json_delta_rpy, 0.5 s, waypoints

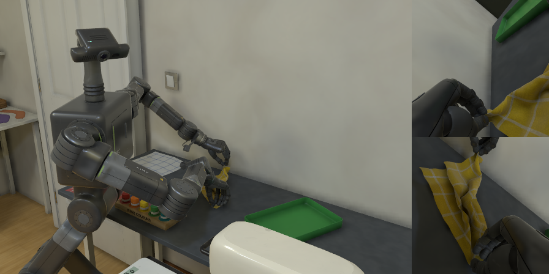R 366 223 15, 0 0 -100, 58 81 0, 5, tips 15 36 124, 21 56 125, 4 57 125, -12 57 122, -28 60 109. L 378 468 80, 34 21 -91, -93 24 -29, 0, tips 16 -46 123, 21 -59 124, 7 -50 126, -13 -52 122, -28 -53 109. Base. Camera 512 -1208 831, -12 93 -35, 99 13 0

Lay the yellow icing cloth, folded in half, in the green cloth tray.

{"right": {"position": {"x": -1.7, "y": -2.2, "z": -2.0}, "rotation": {"roll": -0.1, "pitch": 0.2, "yaw": -0.2}, "grip": 0.10, "thumb": {"thumb_x": 0.0, "thumb_y": -4.0, "thumb_z": 2.0}, "index": {"index_x": 0.9, "index_y": 0.3, "index_z": 0.6}, "middle": {"middle_x": 0.1, "middle_y": -0.9, "middle_z": -0.1}, "ring": {"ring_x": 0.0, "ring_y": 0.1, "ring_z": 0.0}, "little": {"little_x": 0.1, "little_y": 0.1, "little_z": 0.0}}, "left": {"position": {"x": 0.0, "y": 0.0, "z": -4.0}, "rotation": {"roll": 0.1, "pitch": 0.1, "yaw": 0.0}, "thumb": {"thumb_x": 3.3, "thumb_y": -30.4, "thumb_z": -17.6}, "index": {"index_x": -0.7, "index_y": 12.4, "index_z": -4.7}, "middle": {"middle_x": -2.1, "middle_y": 11.0, "middle_z": -6.0}, "ring": {"ring_x": 0.0, "ring_y": -0.1, "ring_z": 0.0}, "little": {"little_x": 0.1, "little_y": -0.1, "little_z": 0.0}}, "base": {"forward": -0.4, "left": -0.4, "turn_left": 0.0}}
